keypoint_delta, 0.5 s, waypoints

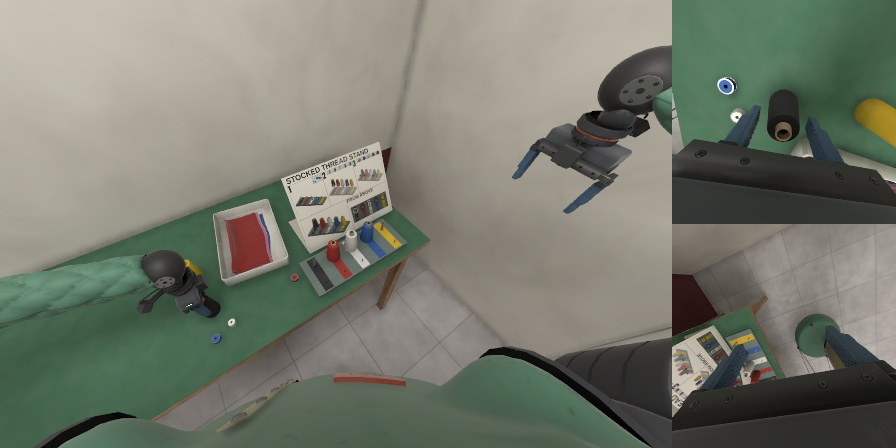R 455 334 377, 0 100 0, 43 0 -90, 110. L -401 678 257, 0 100 0, -55 0 84, 64. Base. Head -8 50. Camera 746, 0 77 64, 100 0 0

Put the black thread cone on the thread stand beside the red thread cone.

R500500499499500501500500501 L500500500507500490493499510 B500500500
